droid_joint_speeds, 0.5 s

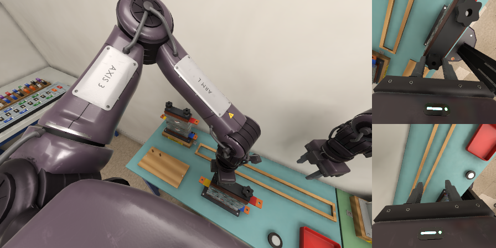R joints 112 42 -127 94 -67 15 19, 519 -261 264, 0 0 -100, -87 -50 0, 52. L joints 114 8 -124 117 -52 8 -50, 350 11 235, 0 -1 -100, -90 -43 0, 39. Torso joints 873. Base. Camera 125 32 779, 56 31 -77, 48 -88 0

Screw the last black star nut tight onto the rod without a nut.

[0.00, 0.00, 0.00, -0.01, 0.00, 0.00, -0.01, 0.53, 0.17, -0.13, -0.16, 0.02, 0.24, 0.08, -1.45, 1.00, 0.000, 0.000, 0.000, 0.000]
